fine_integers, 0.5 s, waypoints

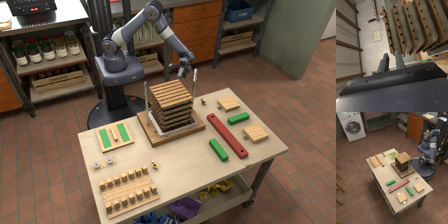R 529 246 227, 77 -64 4, 2 -3 -100, 20. Base. Camera 1510 -291 1055, -64 31 -70, 42 91 1
52879,24571,22748,-7879,16610,-17277,1966,0,0,0

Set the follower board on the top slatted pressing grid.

52400,25001,22831,-7914,16651,-17267,1966,0,3,1
